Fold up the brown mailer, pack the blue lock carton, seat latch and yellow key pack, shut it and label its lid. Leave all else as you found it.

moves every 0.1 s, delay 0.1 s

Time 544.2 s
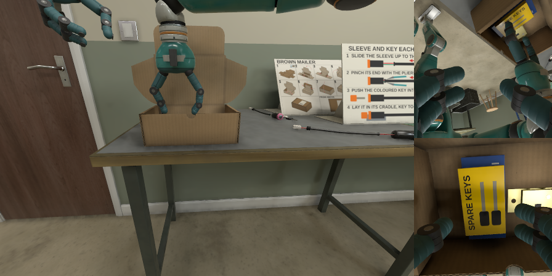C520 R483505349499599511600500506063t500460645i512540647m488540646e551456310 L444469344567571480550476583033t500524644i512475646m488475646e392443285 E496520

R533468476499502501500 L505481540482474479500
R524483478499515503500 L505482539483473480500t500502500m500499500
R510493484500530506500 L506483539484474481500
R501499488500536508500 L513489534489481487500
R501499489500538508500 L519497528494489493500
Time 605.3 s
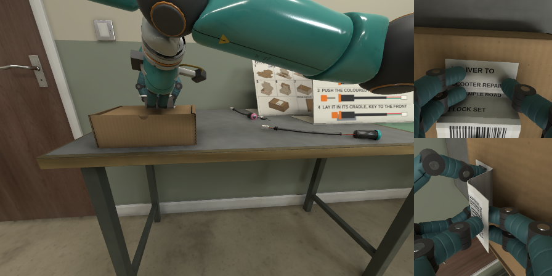C520 R469502345463547580504587450000t500492643i512506645m488508646e564487306 L468507359500600501600500507035t500528646i512475646m488475647e421453301 E496520

R502500489t500494502i500507502m500505501e501495502
R502499489t500496503i500503502m500505502e500495502 Lt500499500i500500501
R502499489m500504501e500496501
R501501491m500503501e500498500 Lt500499500
Re499499500 Lm500499500
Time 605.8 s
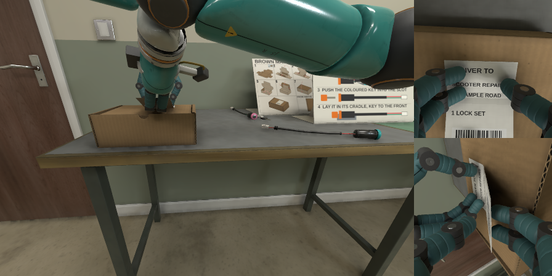C520 R470501340463547580504587450014t500484645i512515647m488516647e564485307 L469507358500600500600500507035t500527646i512475647m488475647e421453301 E496520

hold
Rm500499499
Rm500498499
L499504500
Rm500499500
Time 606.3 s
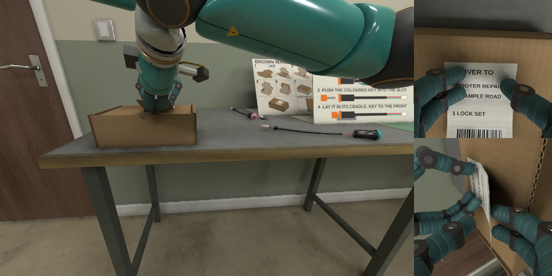C520 R470501338463547580504587450014t500484646i512515647m488516646e564485307 L469507358500600501600500507034t500526646i512475647m488475647e421453301 E496520

hold
R500500503 L499504502t500499500
R500500506 L499504505m500500499
R500501508 L499504508
R499501508 L498504508
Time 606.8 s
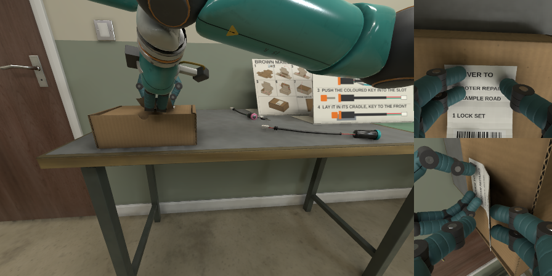C520 R470501340463547580504587450014t500484646i512515647m488515646e564485307 L469507360500600500600500507033t500525645i512475647m488475647e422453301 E496520

L498504505
R500500502 Li500499500
Lt500501500
hold
hold
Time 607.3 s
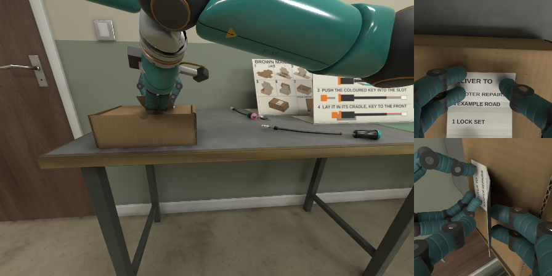C520 R470501341463547580504587450014t500484646i512515647m488515646e564485307 L468507361500600500600500507033t500525645i512476646m488475646e423453301 E496520

hold
R499501501 Lt500502501
hold
Li500498501
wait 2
R501501495
R502501490
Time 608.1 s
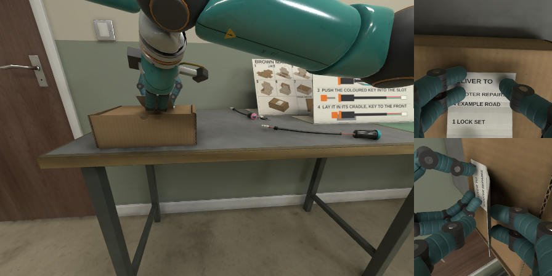C520 R470501341463547580504587450014t500484646i512515647m488515646e564485307 L468507361500600500600500507033t500525645i512476646m488475646e423453301 E496520

R502501488e500498501 Lt500503500
R502500488e499495501 Li500497501
R503500488e499496501 Lt500503501
R502501489e499497501
R502501489e498497501
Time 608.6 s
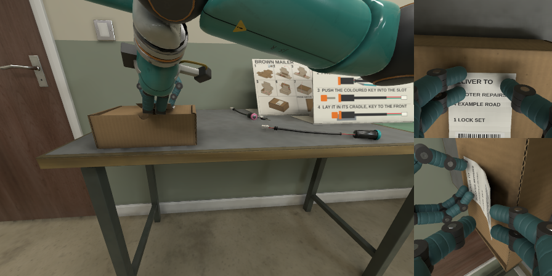C520 R471502334463547580504587450014t500484646i512515647m488515646e564484307 L468507361500600500600500507034t500526645i512476646m488475646e423453301 E496520

R502499489e498496501
R502500493e499498501
Re499499500
hold
hold
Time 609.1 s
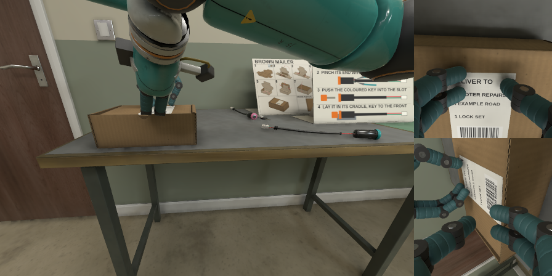C520 R472501330463547580504587451014t500484646i512515647m488515646e564483308 L468507361500600500600500507034t500526646i512475646m488475646e423453301 E496520

R514497511497498501500 Li500497502
R528493522495495503500
R533493527495494503500
R528495525496495503500 Li500496501
R519502523e529493492 Li500496501
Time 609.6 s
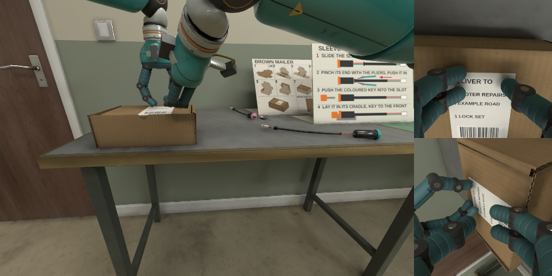C520 R483499339456551574505584445014t500484646i512515647m488515646e579480306 L468507361500600500600500507035t500527646i512475647m488475646e423453301 E496520

R509509519499499500500 Lt500501500
R503512511
R500512504 Lt500500501
R500508501 Lt500499500
Ri500501500 Li500496500
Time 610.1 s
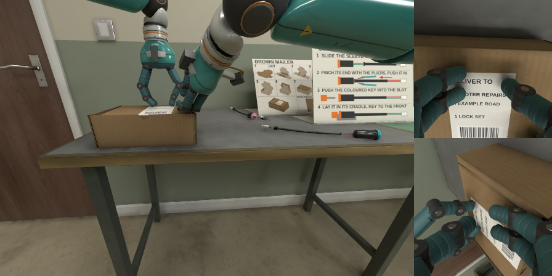C520 R486503345455551573505583444013t500484646i512513646m488515646e587480303 L468507361500600500600500507035t500527646i512475647m488475646e423453301 E496520

hold
R500503501i500504501
Ri500505501
R500505501
R500507501i500506501 Li500498501
R501508501i500507502
R501508501i500508502
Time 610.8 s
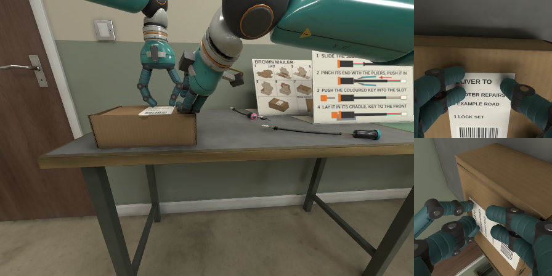C520 R486504345455552573505583444011t500484646i512510645m488515646e587481303 L468507361500600501600500507035t500527646i512474647m488475646e423453302 E496520

Ri500510503 Li500499501
Ri500511503 Lt500499500
Ri500513503
Ri500513503
Ri500514503 L499504499
R500509502i500515503 L500505492
Ri500516503 L501505483i500499501
Ri500516503 L501505479t500499500
R501509501i500517504 L501505479
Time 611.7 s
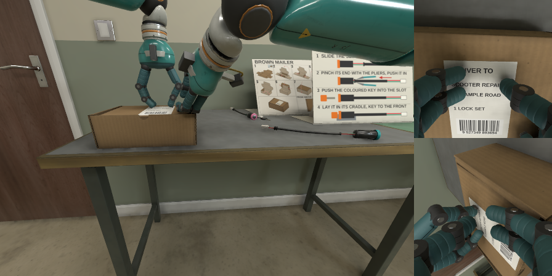C520 R486504345455552573505583444012t500484646i512511646m488515646e587481303 L469507357500600501600500507034t500526645i512475647m488475646e420453301 E496520

Ri500517504 L501504479
Ri500518504 L502504478
Ri500518503 L502504478t500501500
Ri500518503 L502504479
L503504480
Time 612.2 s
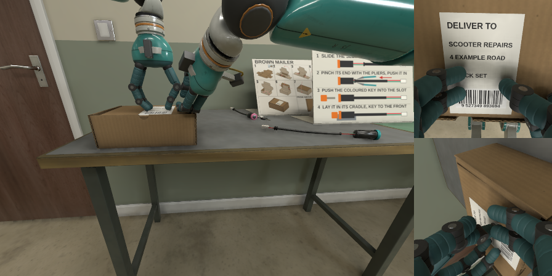C520 R486504345455552573505583444012t500485645i512513647m488515646e587481303 L470507346499600501600500507033t500525645i512475647m488475646e412453298 E496520

Rt500499500i500519503 L505504482t500501500
L508504491t500501500
L511504501
Ri500519502 L508504511
L503504520i500504499
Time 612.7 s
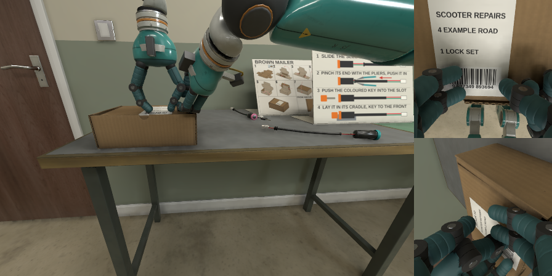C520 R487503345455552573505583444014t500484646i512513647m488515646e587481303 L473507341499600501600501507034t500524645i512471647m488475646e412452298 E496520

Ri500519503 L500504526t500504501
Rt500505498i500520503 L499504529t500505501i500503500
Rt500510497 L497503531
Rt500516496 L497503533m500500501
Rt500522494 L496503534t500504500
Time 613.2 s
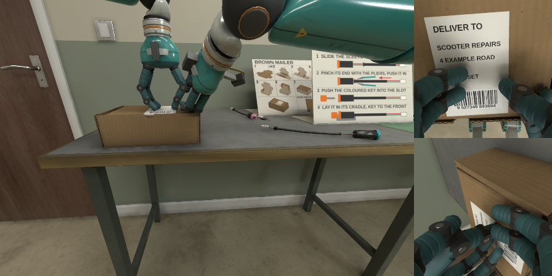C520 R488504349457553573503582443033t500466649i512517647m488515647e587480303 L473507351501600502600499501032t500525645i512477646m488475646e416453300 E496520

Rt500529492i500516502 L496503534i500497501
Rt500534490 L499503527t500506500
Rt500514495i500517503 Lt500503500i500497501
Rt500496501 Lt500499500i500497501m500498501
Rt500490504i500516503 Lt500497500
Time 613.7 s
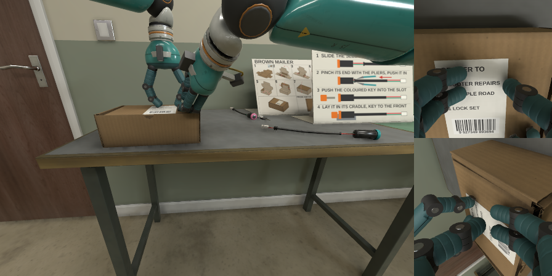C520 R487504346455552573505583444006t500492642i512516647m488515647e587481303 L472507361500600501600500506036t500528646i512476646m488475647e425453302 E496520

Rt500488503i500520502m500503500 L500503500
Rt500484502i500529500m500512500 L499492500
R500507498t500486501i500533499m500512500 L496480499i500497501
R501497499i500534499 L484474497i500499500
R505486499i500533499 L470477494i500501500m500500499
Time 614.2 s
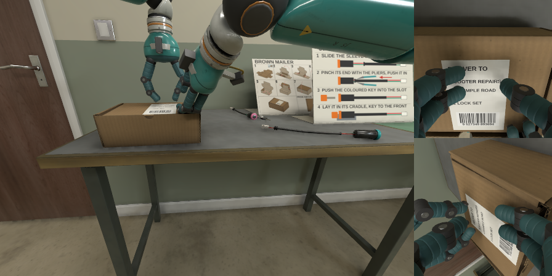C520 R487502345455552573505583444033t500473646i512522646m488525647e587480303 L471501360500600500600500506035t500526645i512474647m488474647e426451302 E496520

R520479499i500527499m500502500 L460480491
R536476498i500516499e537479487 L457482490
R546476498i500493501e544475480 L457482489
R546478498500500501500i500480501e546476474 L457483489
R546479499i500479501e546475469 L456484490
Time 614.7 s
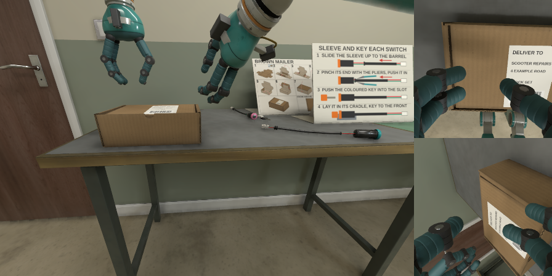C520 R505490344455552573505583444047t500471646i512543647m488528647e605469295 L447490355500600501600500507034t500526645i512475647m488475646e405445294 E496520

R543481499i500486500e539474468 L459485491
R528489499i500493500 L474491494
R509496500
hold
hold
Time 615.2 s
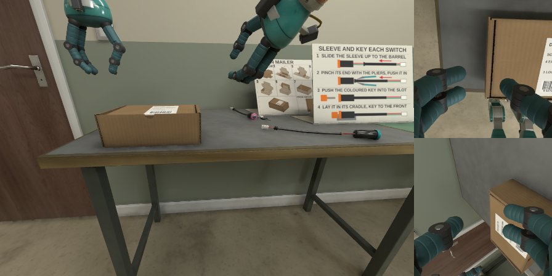C520 R517484344454552573505583444040t500471646i512529647m488528647e616462286 L435485352500600500600500507034t500526645i512475647m488475646e398443289 E496520

hold
hold
hold
hold
hold
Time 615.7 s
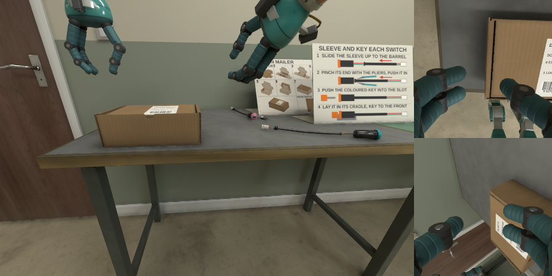C520 R517485344455552573505583444040t500471646i512528647m488528647e616462286 L435486352500600500600500507034t500526645i512475647m488475646e398443289 E496520

hold
hold
hold
hold
hold
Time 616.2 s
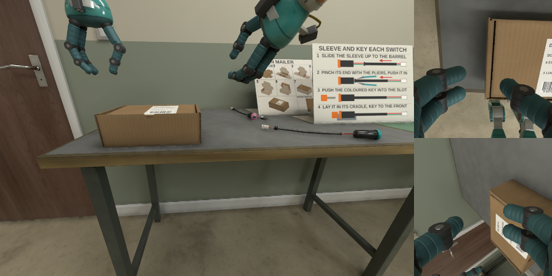C520 R517485344455552573505583444040t500471646i512528647m488528647e616462286 L435486352500600500600500507034t500526645i512475647m488475646e398443289 E496520

done
